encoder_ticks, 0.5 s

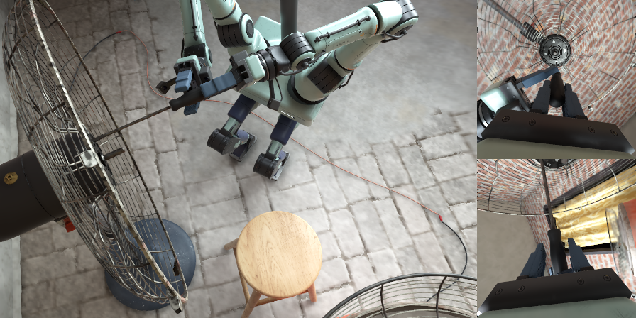R joints -20 -5 13 116 -13 -51 -86, 418 -8 1069, 76 43 49, 27 48 -84, 45. L joints -13 -19 23 107 -13 2 -67, 381 19 1070, 85 -53 -2, 26 37 89, 26. Torso joints 18. Camera 762 321 1775, -36 -21 -91, -51 86 1
1816,1989,2194,3365,1899,1473,1070,45,1905,1827,2311,3261,1902,2072,1283,26,18

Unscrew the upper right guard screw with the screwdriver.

1818,1953,2193,3340,1867,1612,1074,0,1925,1828,2328,3255,1946,2075,1333,0,18
